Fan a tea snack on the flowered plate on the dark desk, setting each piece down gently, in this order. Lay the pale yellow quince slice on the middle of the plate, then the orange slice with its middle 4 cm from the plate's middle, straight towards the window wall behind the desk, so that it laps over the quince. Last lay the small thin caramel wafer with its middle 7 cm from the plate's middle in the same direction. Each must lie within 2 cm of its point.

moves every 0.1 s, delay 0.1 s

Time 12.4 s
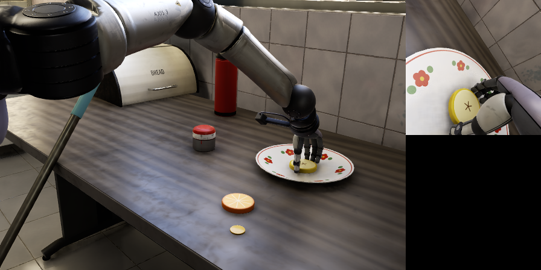C520 R560596471500600500558500581071t513498605i518582606m503582606r490580603e493508432

hold
R499498500
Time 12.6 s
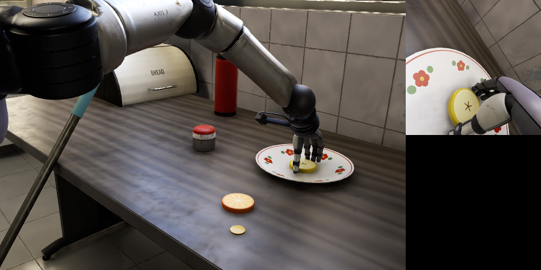C520 R560596471500600500558500581076t513495605i518584606m503584606r490584602e493508432

R498491499t500499500
R497482498
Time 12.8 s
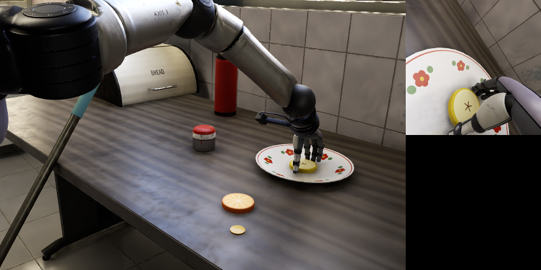C520 R560596471500600500558500581076t513495605i518584606m503584606r490584602e492507432

R492471492
R484465484
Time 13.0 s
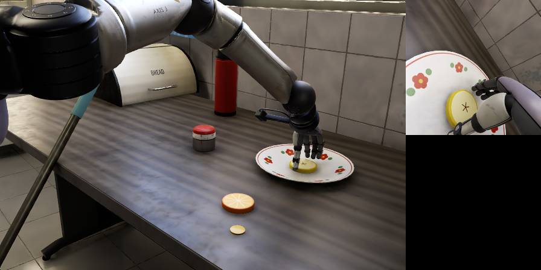C520 R560592471500600500558500582077t513495605i518584606m503584606r490584602e491504432

R473471472
R462481462
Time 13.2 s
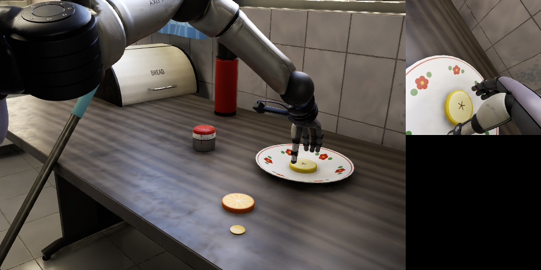C520 R556587468501600500558499581077t513494605i518584606m503584606r490584602e488497432

R456492455e473469502
R453497452e471477504
